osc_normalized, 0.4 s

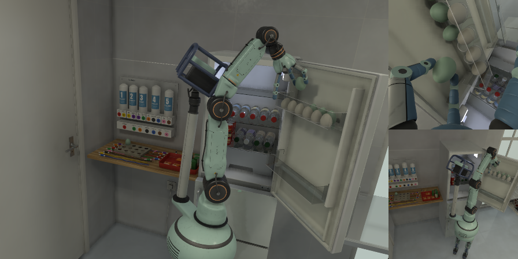R 290 -100 757, 63 -22 -75, -13 92 -38, 96, tips 0 -46 146, 97 56 127, -8 7 147. Base. Camera -740 -952 925, 50 81 -31, 86 -50 7

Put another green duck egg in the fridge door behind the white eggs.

[0.249, -0.027, -0.152, 0.043, 0.169, 0.017, -0.15, 0.000, 0.000, 0.000, 0.000, 0.000, 0.000, 0.000, 0.000, 0.000, 0.002, -0.001, 0.000]
